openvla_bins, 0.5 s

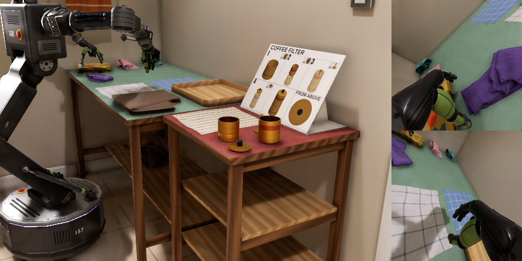R -236 -313 2054, 2 92 39, 24 -38 89, 39, tips 15 20 125, 24 74 126, 6 74 125, -10 41 66, -21 39 59. L -637 -420 2486, 1 95 32, -94 12 -32, 96, tips 15 12 123, 24 -106 124, 6 -106 125, -10 -40 66, -21 -39 60. Base. Camera 1243, -1 -95 -31

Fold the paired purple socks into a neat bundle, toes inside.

128 128 128 128 128 128 105 128 128 128 128 128 128 128 128 128 128 128 128 128 128 128 129 151 129 130 126 128 255 128 128 128 128 128 128 128 128 128 128 128 128 128 128 128 128 128 128
